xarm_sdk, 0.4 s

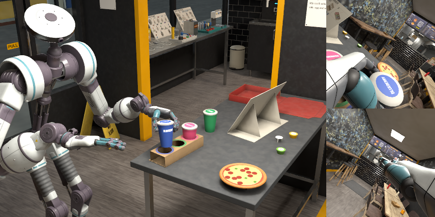R 708 -332 1099, 61 8 -79, 78 11 62, 35, tips 72 128 92, 37 177 119, 6 189 126. L 616 246 1012, 63 -67 -40, -73 -69 0, 72, tips 20 -5 154, 29 -98 154, 5 -97 154. Base. Camera 1665 -1343 1878, -52 77 -37, 83 55 -2
right.set_servo_cartesian([707.6, -332.0, 1099.4, 142.0, 0.1, 97.9])
right.set_gripper_position(252)
right.move_thumb(72.3, 127.8, 91.7)
right.move_index(37.5, 177.4, 119.4)
right.move_middle(6.5, 189.4, 125.7)
left.set_servo_cartesian([615.6, 245.7, 1012.3, 179.6, -66.6, -46.1])
left.set_gripper_position(516)
left.move_thumb(19.5, -5.0, 154.0)
left.move_index(29.4, -98.3, 154.4)
left.move_middle(5.4, -97.0, 154.0)
base.move(0.0, 0.0, 0.0)

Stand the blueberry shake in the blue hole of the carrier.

right.set_servo_cartesian([707.6, -331.9, 1099.4, 142.0, 0.2, 97.8])
right.move_thumb(73.3, 127.8, 91.6)
right.move_index(37.7, 177.0, 119.9)
right.move_middle(6.9, 190.1, 125.2)
left.set_servo_cartesian([605.7, 238.1, 1012.5, 178.6, -67.4, -45.8])
left.set_gripper_position(412)
left.move_thumb(21.7, -22.6, 154.2)
left.move_index(29.2, -85.4, 152.7)
left.move_middle(5.8, -92.6, 153.1)
base.move(0.1, 0.2, 0.0)
